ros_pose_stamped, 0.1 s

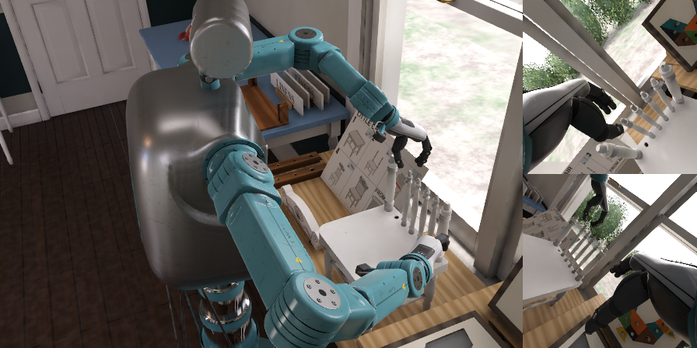R 416 -300 363, 34 25 -91, 73 54 42, 96, tips 15 -12 123, 21 106 124, 4 106 125. L 524 0 414, 6 1 -100, -99 11 -5, 32, tips 15 -23 124, 24 -70 125, 7 -71 125. Base. Camera -70 -994 1216, 16 79 -59, 97 -25 -7
right_pose: {position: {x: 0.4156, y: -0.2998, z: 0.3625}, orientation: {x: 0.441, y: 0.871, z: 0.193, w: 0.099}}
right_gripper: {position: 0.0960}
right_thumb: {thumb_x: 0.0150, thumb_y: -0.0120, thumb_z: 0.1231}
right_index: {index_x: 0.0212, index_y: 0.1056, index_z: 0.1242}
right_middle: {middle_x: 0.0041, middle_y: 0.1063, middle_z: 0.1253}
left_pose: {position: {x: 0.5244, y: -0.0002, z: 0.4141}, orientation: {x: -0.666, y: 0.746, z: -0.014, w: 0.026}}
left_gripper: {position: 0.0318}
left_thumb: {thumb_x: 0.0151, thumb_y: -0.0235, thumb_z: 0.1242}
left_index: {index_x: 0.0238, index_y: -0.0700, index_z: 0.1254}
left_middle: {middle_x: 0.0068, middle_y: -0.0705, middle_z: 0.1252}
base: {forward: 0.0000, left: 0.0000, turn_left: 0.000}

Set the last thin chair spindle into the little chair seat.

right_pose: {position: {x: 0.4156, y: -0.2998, z: 0.3626}, orientation: {x: 0.441, y: 0.871, z: 0.193, w: 0.099}}
left_pose: {position: {x: 0.5189, y: 0.0318, z: 0.4436}, orientation: {x: -0.677, y: 0.735, z: -0.021, w: 0.032}}
left_gripper: {position: 0.0333}
left_thumb: {thumb_x: 0.0151, thumb_y: -0.0231, thumb_z: 0.1242}
left_index: {index_x: 0.0239, index_y: -0.0708, index_z: 0.1254}
left_middle: {middle_x: 0.0067, middle_y: -0.0711, middle_z: 0.1252}
base: {forward: -0.0001, left: 0.0001, turn_left: 0.000}
